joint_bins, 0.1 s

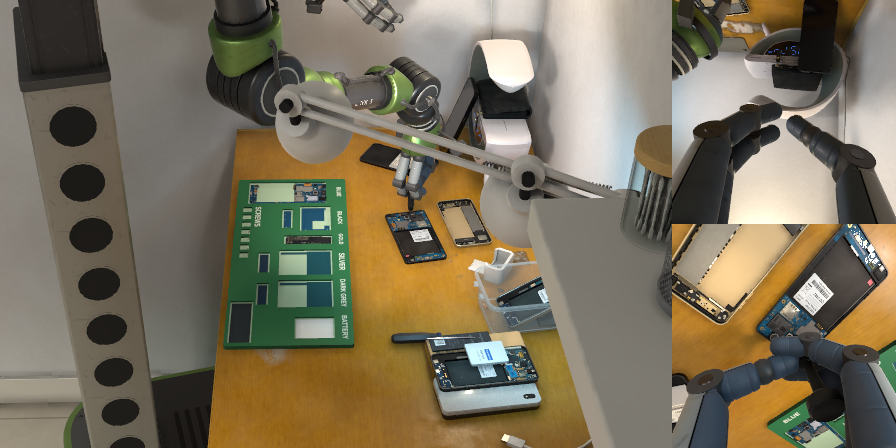R joints -29 2 72 11 -43 160, 431 -14 49, -9 -10 -99, -72 -68 13, 0, tips 0 4 125, 12 -2 128, -12 3 128. L joints -18 -31 128 -46 -57 -60, 438 165 302, 71 -29 -64, 35 94 -4, 4, tips 0 11 146, 12 -10 147, -12 -10 147. Torso joints 792. Base. Camera -116 -1398 1054, 23 78 -58, 96 -28 0

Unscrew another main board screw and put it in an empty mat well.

128 128 128 128 128 128 0 128 128 128 128 128 128 128 128 128 128 128 128 128 128 128 9 128 128 128 128 128 128 128 128 128 128 128 128 128
